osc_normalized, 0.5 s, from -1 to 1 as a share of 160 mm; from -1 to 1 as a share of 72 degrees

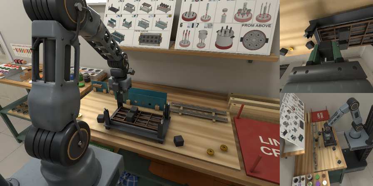R 439 28 153, 0 0 -100, 1 -100 0, 33. Base. Camera -120 -298 560, 79 32 -52, 36 -93 -3

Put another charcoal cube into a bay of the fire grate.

[0.006, -0.027, -0.241, 0.000, 0.000, 0.000, 0.50, 0.000, 0.000, 0.000]
